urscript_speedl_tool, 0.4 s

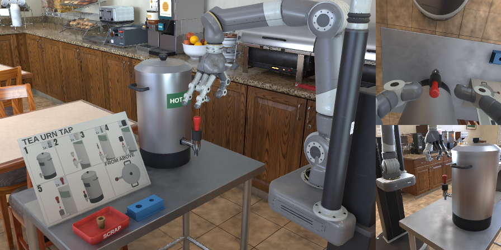R 92 424 1405, -1 100 0, -66 0 -75, 45, tips 0 -35 158, 30 125 157, 0 33 160, -30 123 159. Camera 759, 0 35 94, 100 0 0

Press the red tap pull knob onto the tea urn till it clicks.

speedl(in_tool([0.010, 0.001, 0.009, 0.00, 0.00, 0.00]), a=5)
rq_move(180)
set_thumb([0.000, 0.000, 0.000])
set_index([0.000, 0.000, 0.000])
set_middle([0.000, 0.000, 0.000])
set_ring([0.000, 0.000, 0.000])
